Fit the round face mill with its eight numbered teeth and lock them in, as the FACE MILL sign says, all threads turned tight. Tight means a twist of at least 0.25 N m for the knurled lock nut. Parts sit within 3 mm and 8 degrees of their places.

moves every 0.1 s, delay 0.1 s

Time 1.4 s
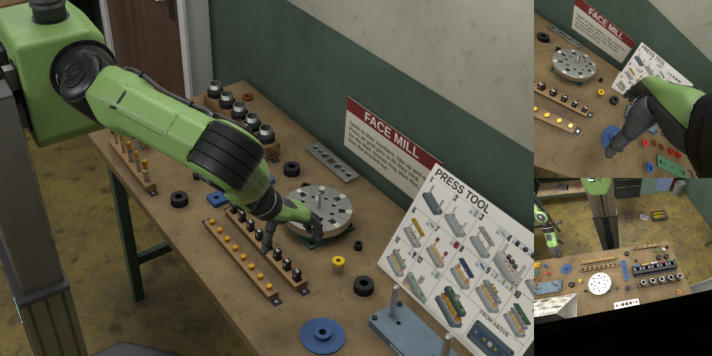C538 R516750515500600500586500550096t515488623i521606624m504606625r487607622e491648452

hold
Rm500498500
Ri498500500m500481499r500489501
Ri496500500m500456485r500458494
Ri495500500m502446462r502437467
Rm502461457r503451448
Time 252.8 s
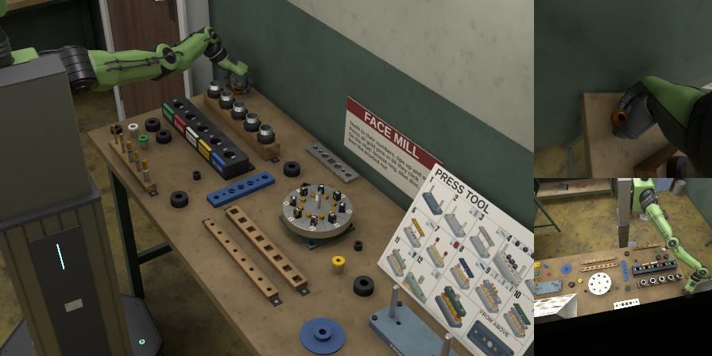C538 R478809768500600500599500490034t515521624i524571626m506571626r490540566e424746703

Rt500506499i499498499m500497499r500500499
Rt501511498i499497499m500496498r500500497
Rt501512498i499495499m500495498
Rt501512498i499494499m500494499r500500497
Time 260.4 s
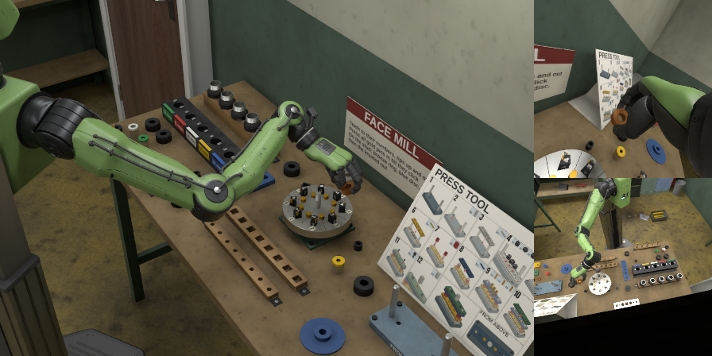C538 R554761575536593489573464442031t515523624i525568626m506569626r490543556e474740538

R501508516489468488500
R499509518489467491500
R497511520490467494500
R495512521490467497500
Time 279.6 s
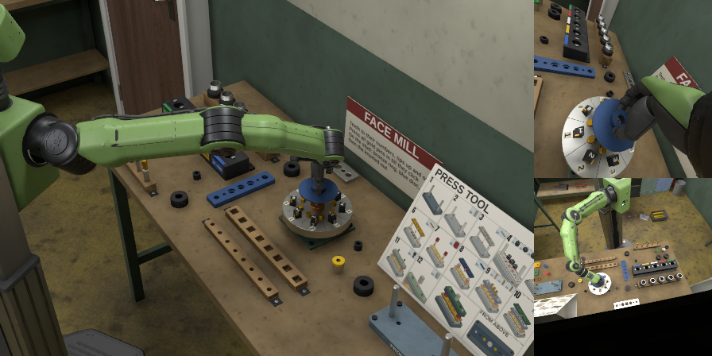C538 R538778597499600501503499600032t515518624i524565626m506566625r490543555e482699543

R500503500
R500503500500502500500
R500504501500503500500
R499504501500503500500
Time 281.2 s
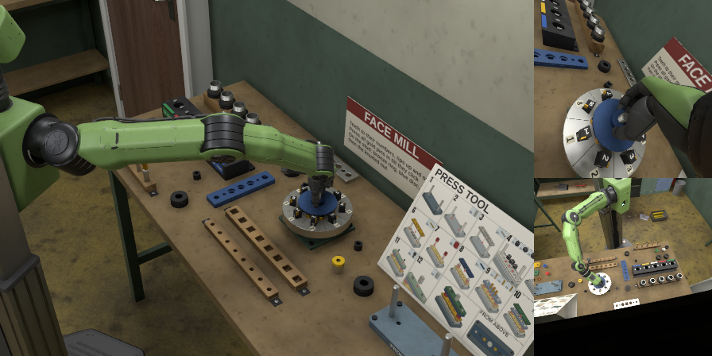C538 R538789597501600501521499598032t515518624i524565626m506567625r490543555e482702541

R500498500t500498500i500502500m501502500
Rt500497500i500503500m500503500
Rt500496500i500504500m500504500
Rt500493500i500513500m500511500r500498504
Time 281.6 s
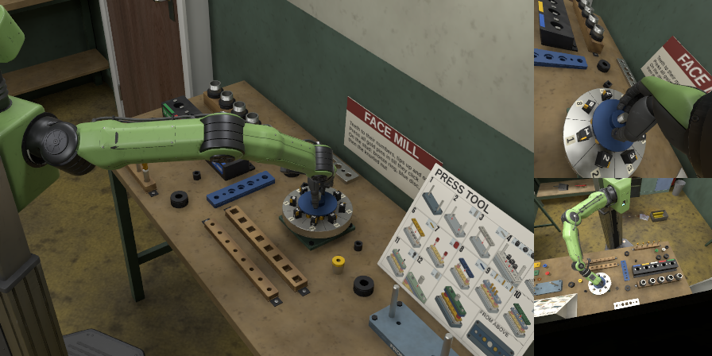C538 R538788597501600501522499598039t515515624i524568626m506570626r490543555e482702541

Rt500497500r500497506
Rt500501500i499507499r500498508
hold
Rr500500504
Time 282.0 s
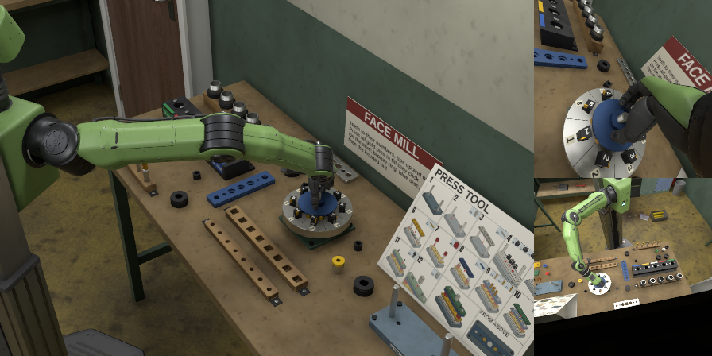C538 R538788597501600501522499598052t515512624i524580625m507580626r490540563e482702541

hold
Rr500500502
R500499501
R500492500500498501500
R500484500501495503500
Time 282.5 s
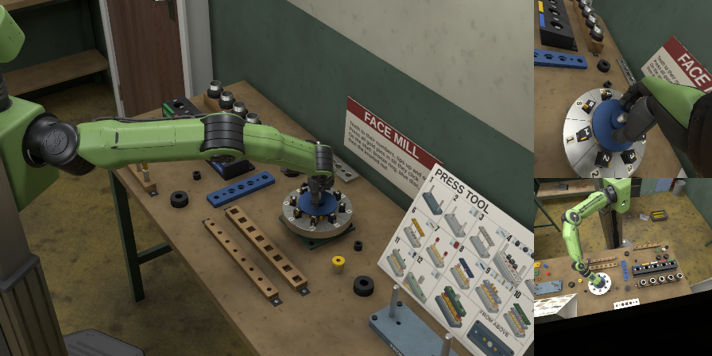C538 R538788597501600501522499598051t515513624i523580625m507580626r490541566e482702541

R501476500501494504500
R501471500501493504500
R500472500501494504500
R499478500501496503500
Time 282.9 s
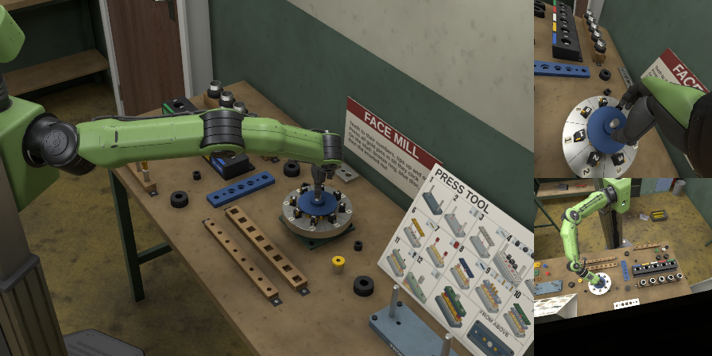C538 R538778597496600502512498599051t515514624i523580625m507580626r490541566e482700542

R500488500500498502500
hold
R499500500
hold
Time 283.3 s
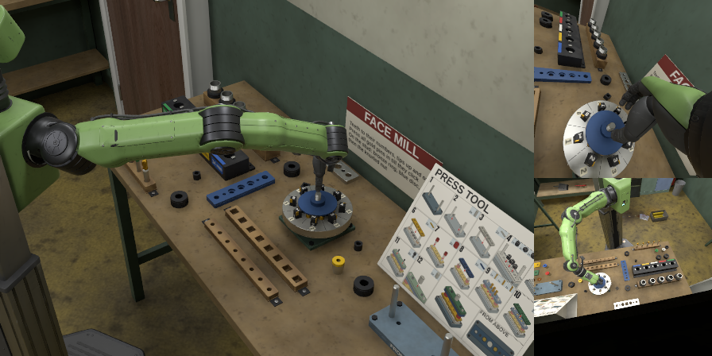C538 R538773597493600502510499600051t515514624i523580625m507580626r490541566e482698543

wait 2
B501500502
B503500509
B505500519
R500500502 B508500531
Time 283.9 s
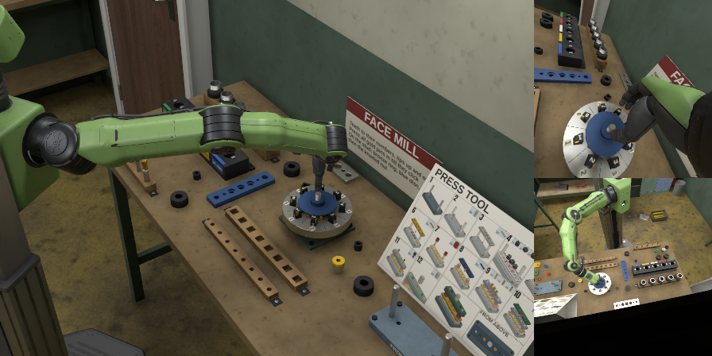C538 R538773598493600502509498600051t515513624i523580625m507580626r490541566e482698545

B511500541
R499500502 B514501549
R499500502 B517501557
R499499502 B519501563
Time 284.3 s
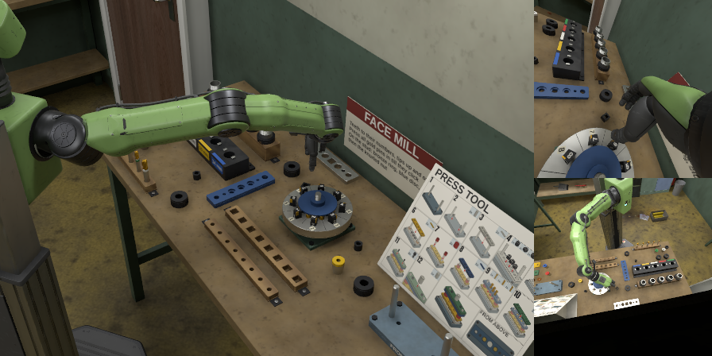C538 R533773623493600501498498600051t515513624i523580625m507580626r490541566e484698563

B520501569
B521501575
B523502580
R499500501 B524502582
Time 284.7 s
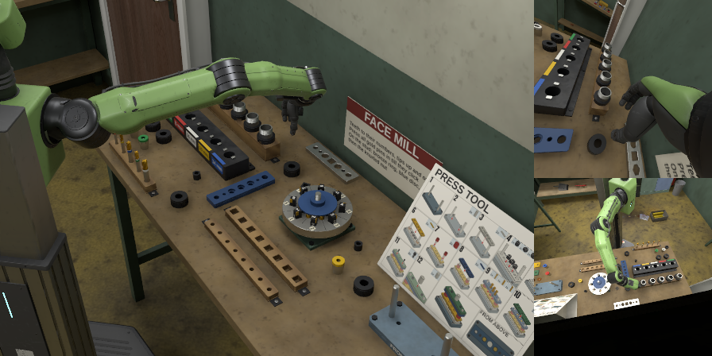C538 R518773666492600500478498598051t515513624i523580625m507580626r490541566e482698597

B524502582
B524502582
R499499499501499500500 B523502581
B522502578
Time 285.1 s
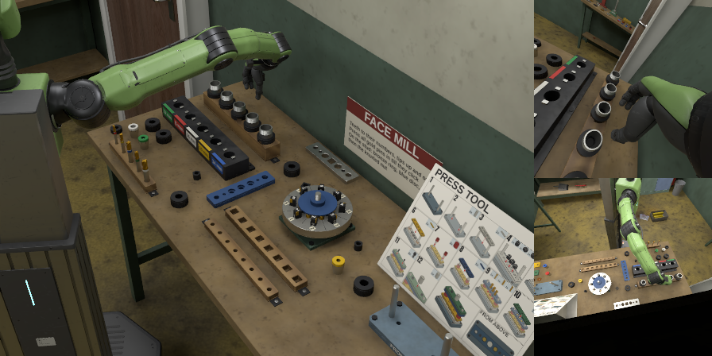C538 R489773712493600498455499589051t515514624i523580625m507580626r490541566e471698637

R499499499500500500500 B521502573
R500499499 B520502568
B518501561
B516501554
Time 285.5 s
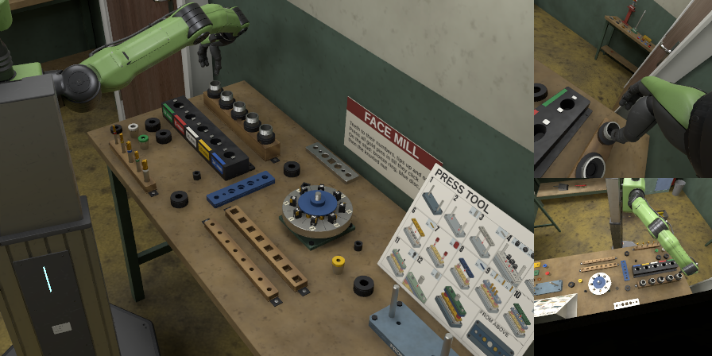C538 R458773743493600497438498578051t515514624i523580625m507580626r490541566e453698669

R501499499 B513501546
B511501538
R501500499 B508501527
B505501517
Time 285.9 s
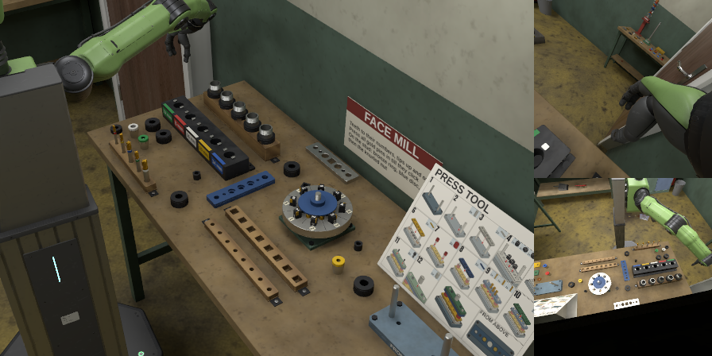C538 R428773765494600496426499567051t515514624i523580625m507580626r490541566e437698688

R503500499
hold
hold
hold
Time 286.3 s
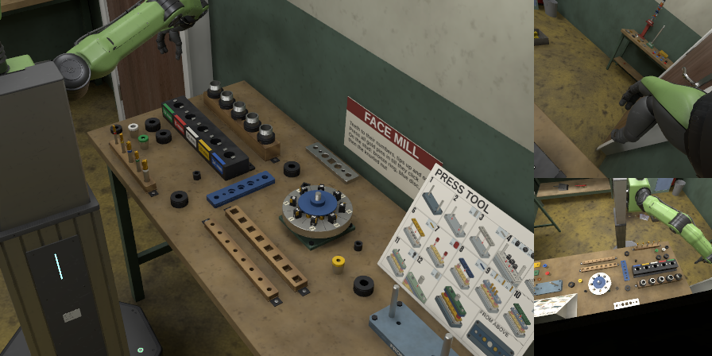C538 R423773768494600496424499565051t515514624i523580625m507580626r490541566e434698691

hold
R496502496499500502500t500502500m500499499 B500500500
R492505492498500504500t500501500i500499500
R485512491499501505500
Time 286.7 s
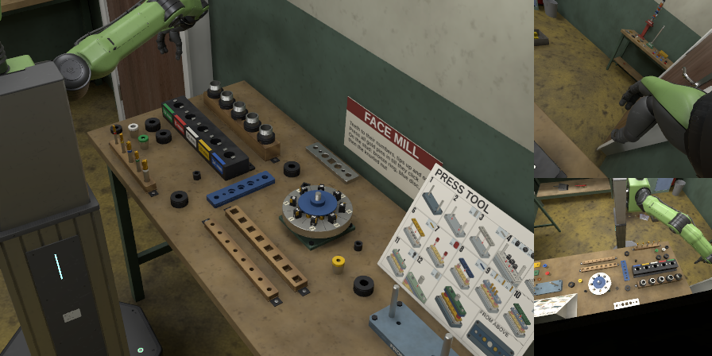C538 R423774767493600495424498565051t515514624i523580625m507580625r490541566e434699691

R478518491499503505500
R471524488499505505500
R465528485499507505500
R462530483500508504500
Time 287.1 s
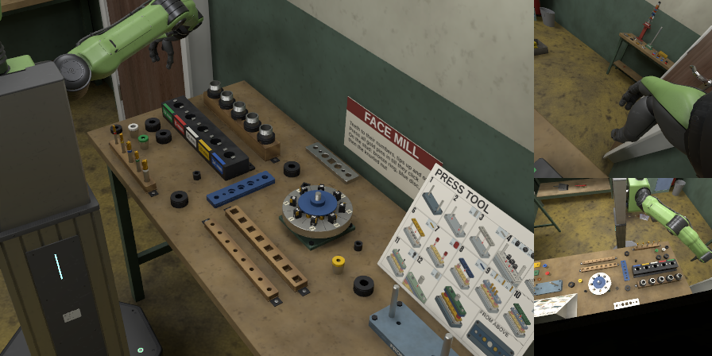C538 R414781763486599494427494568050t515514624i523579625m507579625r490541566e437700689

R462530482501509502500
R464527482503510500500
R467523482504511499500
R476517487506512497500
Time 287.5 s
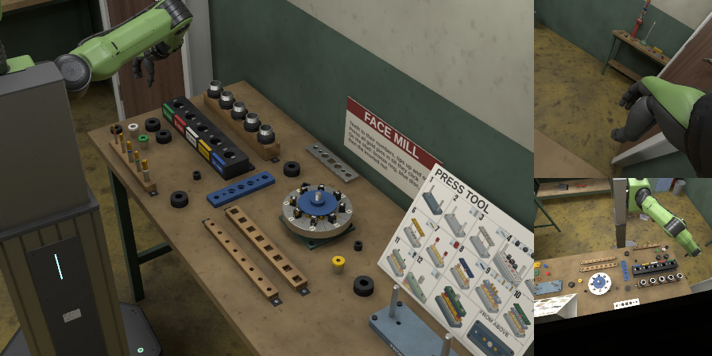C538 R400792756482598496435491576050t515514624i523579625m507579625r490541566e440702687

R484511491509513495500
R487508489509513494500
R487506482507512495500
R488504477506512496500
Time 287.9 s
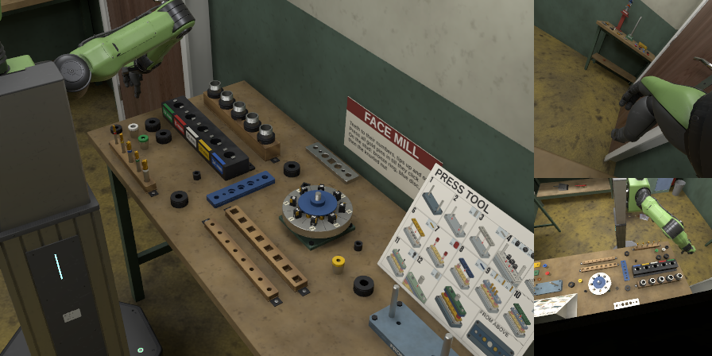C538 R390799751489599510451486586050t515514624i523579625m507579625r490541566e441704685

R490501474506513496500
R491498469505513495500
R492495463505513495500
R492493456503512497500
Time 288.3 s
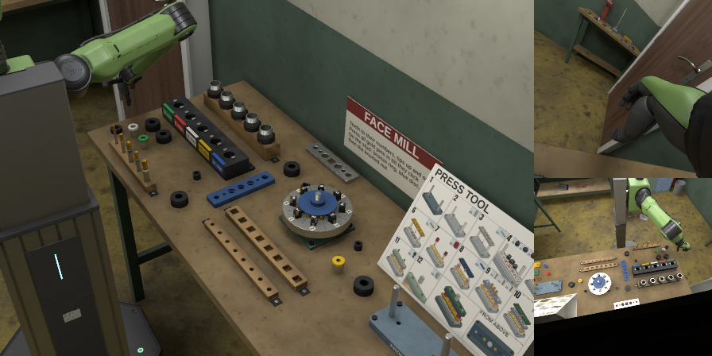C538 R385800740498598520467481592050t515514624i523579625m507579625r490541566e442705685

R493492451501511498500
R494494449498509500500
R494498452495505501500
R491505463494494501500
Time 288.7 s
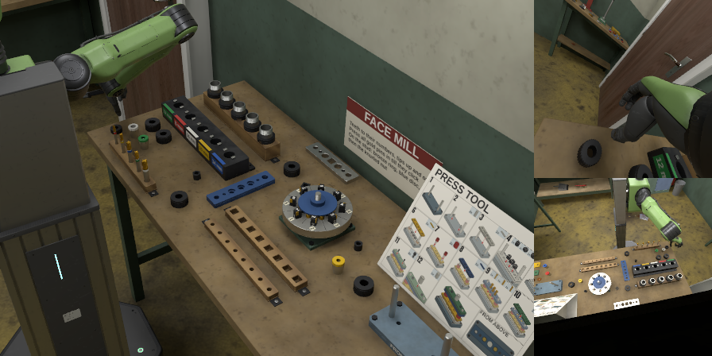C538 R382796720504598521481480596050t515514624i523579625m507579625r490541566e443708684

R488509476494486500500
R495509488496493501500
R504507496497505502500
R506505500497509501500
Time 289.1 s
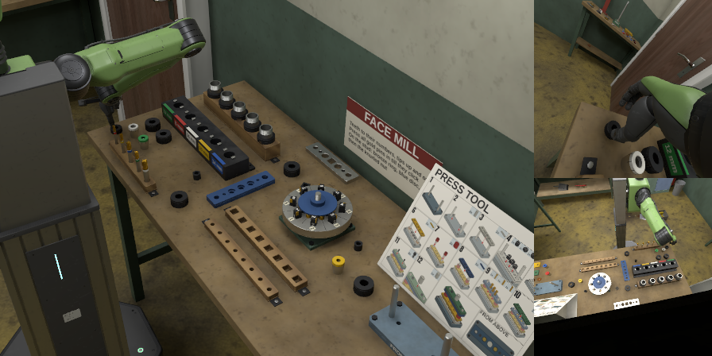C538 R379799708501599515472486595050t515514624i523579625m507579625r490541566e449715678

R504502501498507499500
R502501501499505499500
R502501500500504500500
hold
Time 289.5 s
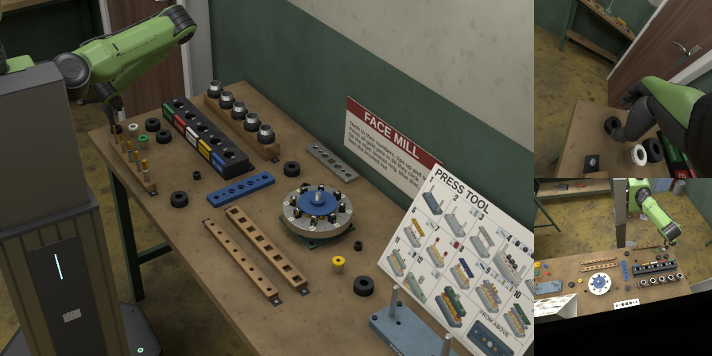C538 R381800708502599512483489598050t515514624i523579625m507579625r490541566e441708686

R501500500500501500500
hold
hold
hold
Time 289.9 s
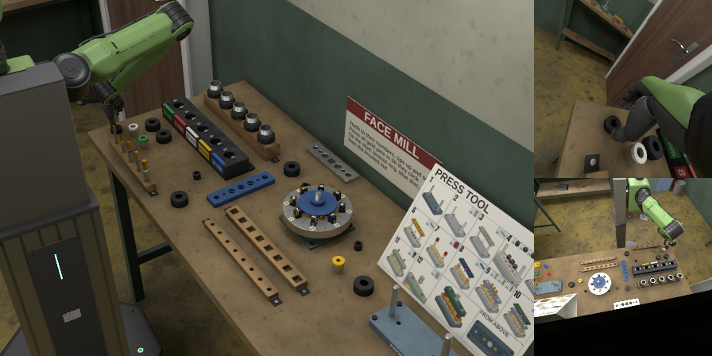C538 R381800708502599512485489598050t515514624i523579625m507579625r490541566e440707688

hold
R501500499
hold
R500501500
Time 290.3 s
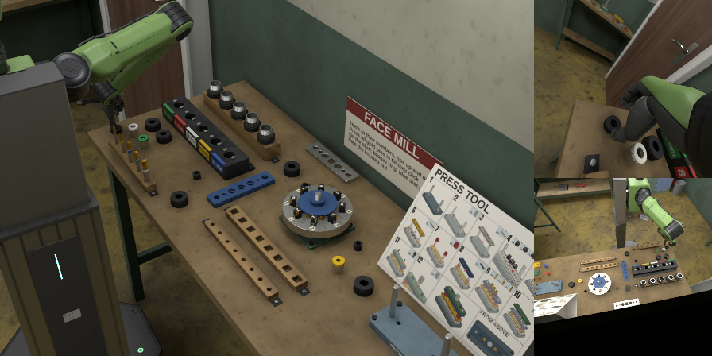C538 R382800708502599512485489598050t515514624i523579625m507579625r490541566e440707687

hold
R500500500
hold
R500504500499499501500
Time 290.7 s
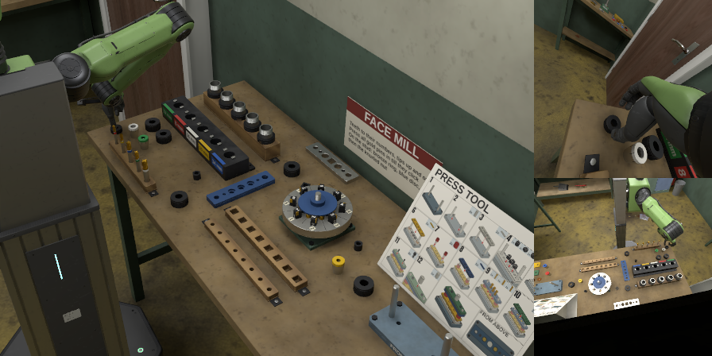C538 R382801708502599512485489598050t515514624i523579625m507579625r490541566e440707687

R500512501496497501500
R499516502494495501500
R499515502494493501500
R499512501496494501500
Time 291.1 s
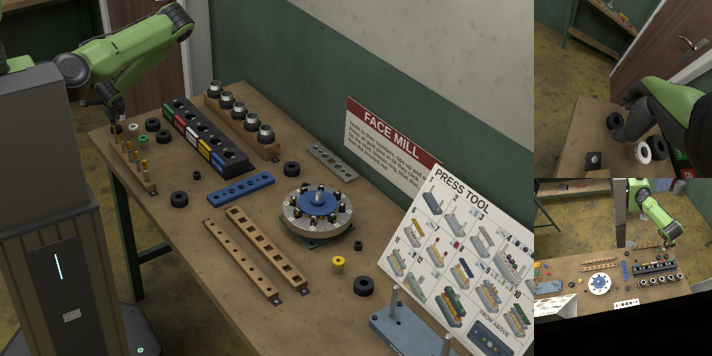C538 R382805709501600507481494598050t515514624i523579625m507579625r490541566e440708687

R500507500497495500500
R500504499498496500500t500503500i500499500
R499503500t500507499i500497500m500497500r500500498
Rt500502500i500499500m500499500r500499500
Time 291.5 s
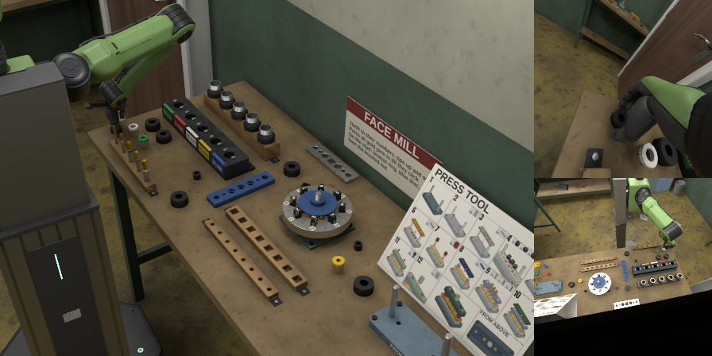C538 R381808709500600502473498596049t515515624i523579625m507579625r490541566e441709686

Rt500505500i500497500m500497500r500500499
Rt500498500i501500500m500500501r500500501
Rt500504500i500496500m500496500
Rt500498500i500496500m500495500
Ri500496500m500495500
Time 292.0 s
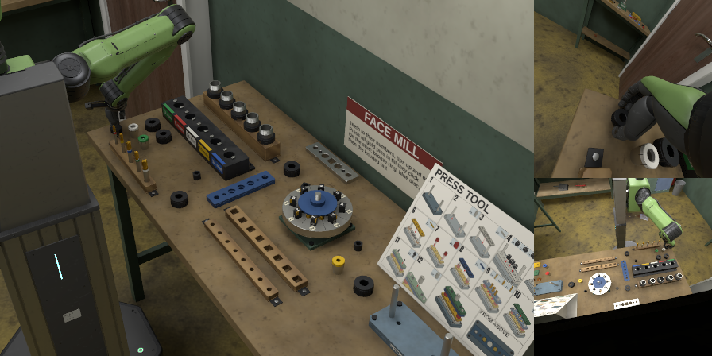C538 R381809709500600502473498596043t515519624i524576625m507577625r490540566e441709686

Ri500496500m500496500
Rt500499500i500496500m500495500
Ri500496500m500495500
Ri500496500m500501500
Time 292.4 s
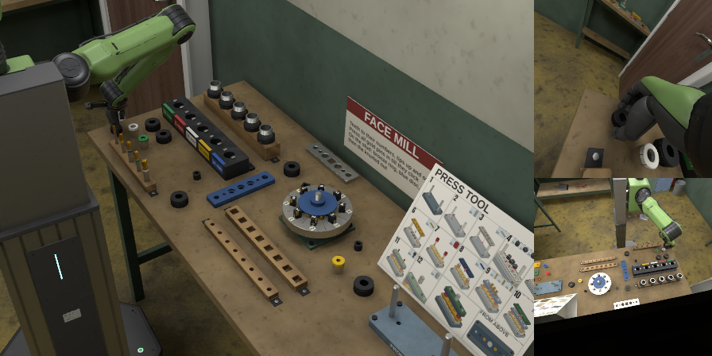C538 R381809709500600502473498596037t515518624i524570625m506570625r490540566e441709686

Ri500496500m500502500
Ri500496500
Rt500504500i500499500m500497500
Rt500509499i499498499m500495499r500500497
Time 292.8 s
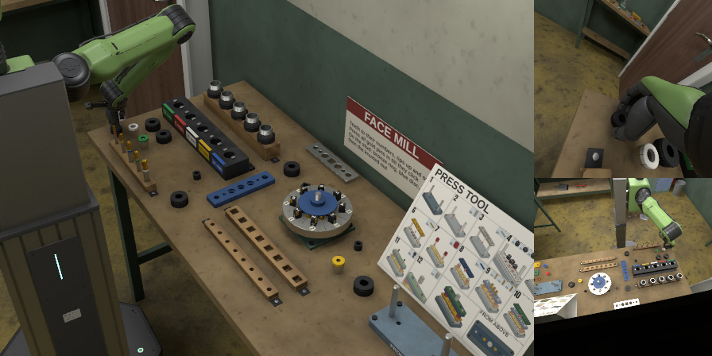C538 R381809709500600502473498596036t515517624i524566625m507570625r490540566e441709686

Rt500506499i499500499m500497499
Rt500506499i500497499m500497499r500500497
Ri500496499r500500497
Rt501507499i500495499m500496499
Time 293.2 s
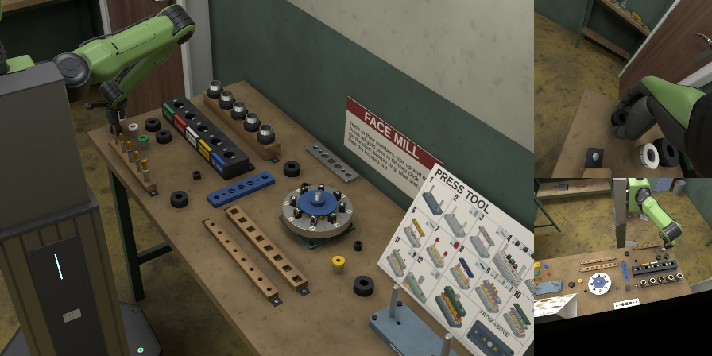C538 R381809709500600502473498596033t515520624i524567625m507568625r490540563e441709686

Rr500500497
Rr500501497
Rt500508499
hold
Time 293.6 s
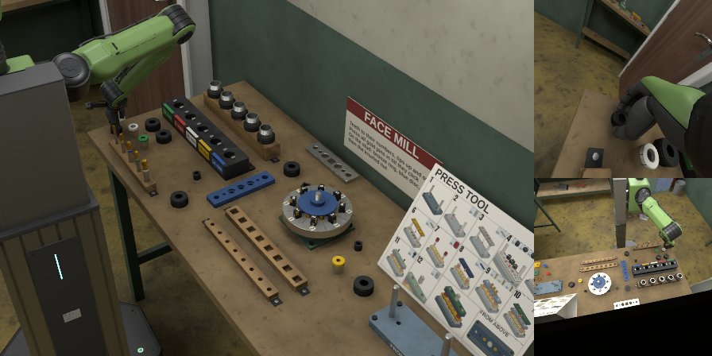C538 R381809709500600502473498596032t515519624i524566625m507567625r490541559e441709686

Rr500501498
hold
hold
R499498500
